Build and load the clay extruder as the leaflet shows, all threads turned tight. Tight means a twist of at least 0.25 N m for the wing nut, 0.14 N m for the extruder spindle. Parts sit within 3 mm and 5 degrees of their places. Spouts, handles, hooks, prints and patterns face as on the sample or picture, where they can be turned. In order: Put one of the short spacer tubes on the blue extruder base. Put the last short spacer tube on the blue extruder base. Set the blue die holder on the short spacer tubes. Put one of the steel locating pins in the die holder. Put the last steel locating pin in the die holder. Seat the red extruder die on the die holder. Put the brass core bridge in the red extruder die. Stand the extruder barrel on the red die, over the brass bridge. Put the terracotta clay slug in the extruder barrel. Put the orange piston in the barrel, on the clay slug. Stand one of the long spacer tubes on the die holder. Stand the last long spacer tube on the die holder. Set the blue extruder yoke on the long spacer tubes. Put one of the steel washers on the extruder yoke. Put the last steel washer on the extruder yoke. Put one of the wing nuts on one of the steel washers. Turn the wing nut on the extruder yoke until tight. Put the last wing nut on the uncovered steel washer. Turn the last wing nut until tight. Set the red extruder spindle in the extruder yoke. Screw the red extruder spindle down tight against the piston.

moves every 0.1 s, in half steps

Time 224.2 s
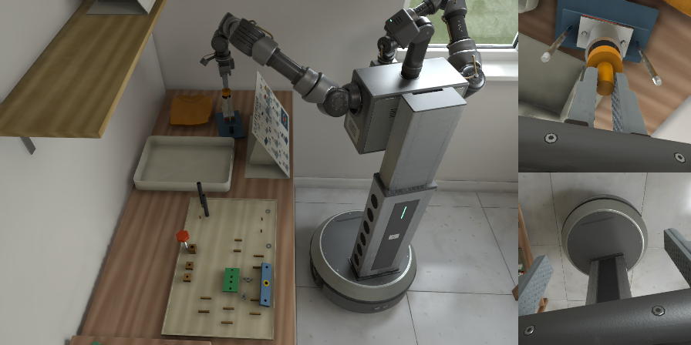C548 R631770628500600500598500520110e683671642 L457757616500600500480500598015e485670561

L500512496
L500516496
L498514498
L500512500
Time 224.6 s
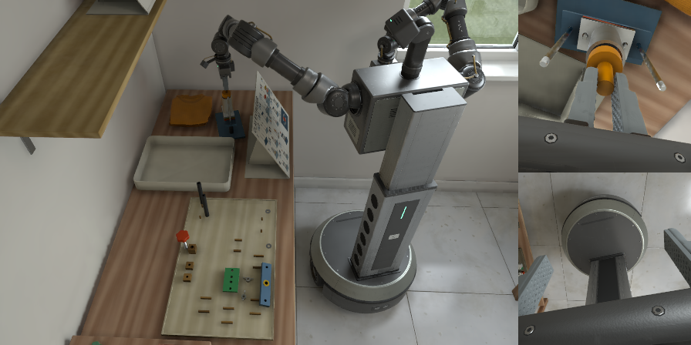C548 R631770628500600500598500520110e683671642 L456760615501600500480500598015e484672561

L500510500500500502500
L502506500
hold
hold
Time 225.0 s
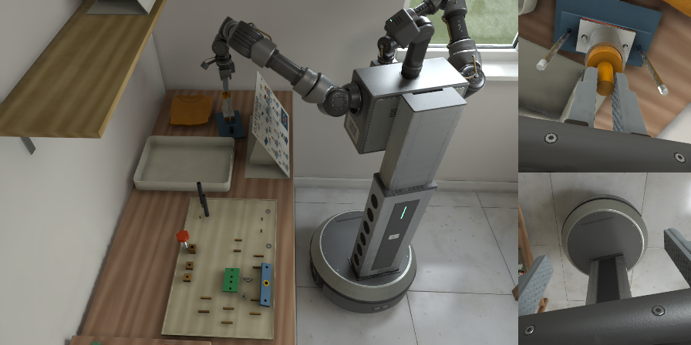C548 R631770628500600500598500520110e683671642 L457761616500600500480500598015e484672561

hold
L500514500
L500530500
L500540500
L500538500500500500497
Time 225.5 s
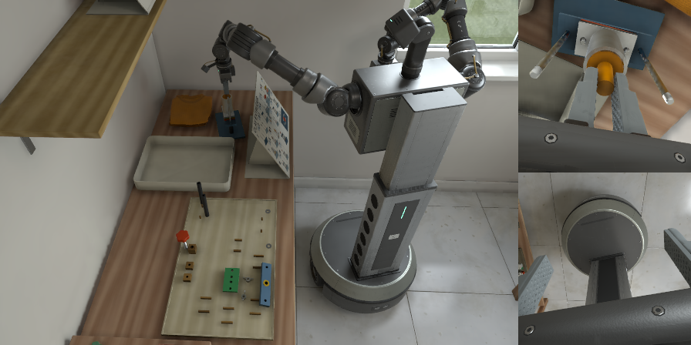C548 R631770628500600500598500520110e683671642 L456766616500600500480500598015e482675561

L500530500500500500497
L502518500500500500497
L502506500500500500497
L502502498500500500497
